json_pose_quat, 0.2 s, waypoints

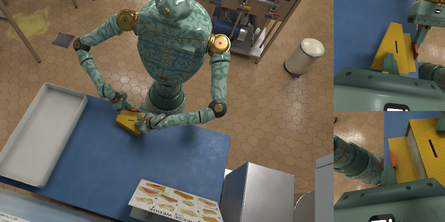R 353 -134 17, -7 67 -74, 98 19 8, 0. L 459 -56 69, -2 -68 -74, -100 4 -2, 0. Base. Camera 911 184 1292, -43 -8 -90, -31 95 7
{"right": {"position": [0.353, -0.134, 0.017], "rotation": [0.252, -0.583, -0.730, -0.255], "gripper": 0.000}, "left": {"position": [0.459, -0.056, 0.069], "rotation": [0.257, 0.642, -0.675, 0.257], "gripper": 0.000}, "base": [0.000, 0.000, 0.000]}

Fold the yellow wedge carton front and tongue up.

{"right": {"position": [0.358, -0.134, 0.025], "rotation": [0.243, -0.577, -0.732, -0.268]}, "left": {"position": [0.457, -0.057, 0.062], "rotation": [0.258, 0.643, -0.676, 0.251]}}
